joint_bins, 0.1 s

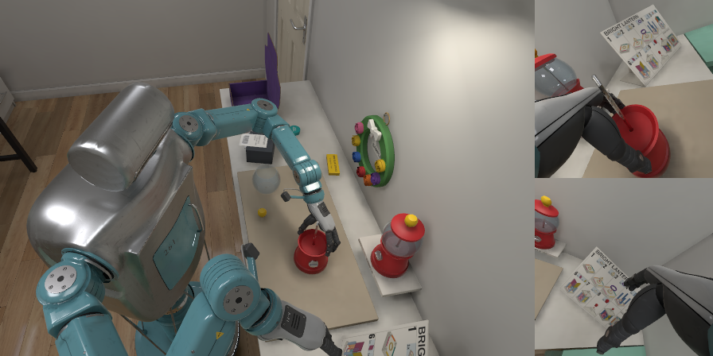R joints 97 40 -49 107 67 -111 53, 499 -210 414, 0 0 -100, 100 0 0, 96, tips 15 -12 123, 21 106 124, 4 106 125. L joints 64 59 -71 111 69 -46 30, 483 180 121, -10 -27 -96, -90 44 -3, 92, tips 17 11 123, 23 -99 124, 4 -94 125. Torso joints 328. Base. Camera 499 -402 1051, -19 64 -75, 96 29 0

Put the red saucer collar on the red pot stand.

128 128 128 128 128 128 128 255 128 128 128 128 128 128 128 128 128 128 128 128 128 128 128 128 249 128 129 128 128 127 128 128 127 128 128 128 128 128
